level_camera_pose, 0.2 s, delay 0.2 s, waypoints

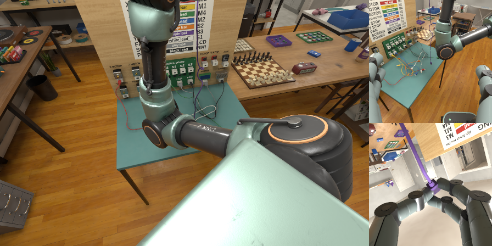R 46 97 509, 40 20 90, -84 -31 44, 0, tips 0 -5 142, 12 16 148, -12 2 141. L -351 193 113, 70 29 65, 68 0 -73, 126, tips 0 75 145, 12 -74 147, -12 -74 147. Base. Camera 746, 0 78 62, 100 0 0
R511524377540520590416469544000t500500500i500500500m500500500 L412548278570529565568500427126t500500500i500500500m500500500 B500500500

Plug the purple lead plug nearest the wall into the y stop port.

R512524378540520590416469544000t500521487i500469484m500496498 B501500500
